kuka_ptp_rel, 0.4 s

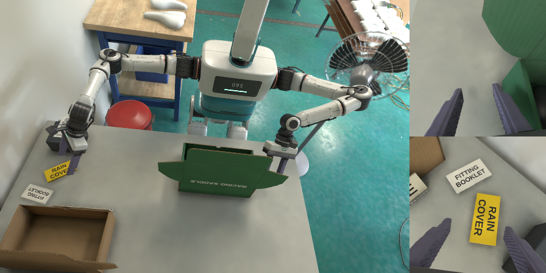R joints 126 78 -124 80 -106 76 55, 495 -657 869, 29 -37 -88, -80 -60 -1, 90. L joints 121 51 -119 130 -118 60 97, 501 164 872, 63 -13 -76, 6 -97 22, 51. Torso joints 216. Base. Camera 952 -205 1781, -58 8 -81, -3 99 12

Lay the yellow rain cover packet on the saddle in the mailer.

R: PTP_REL {A1 -0.84, A2 1.23, A3 0.09, A4 -1.31, A5 -0.61, A6 -2.33, A7 -3.52}
L: PTP_REL {A1 0.01, A2 -0.05, A3 0.02, A4 0.00, A5 0.02, A6 0.03, A7 0.03}
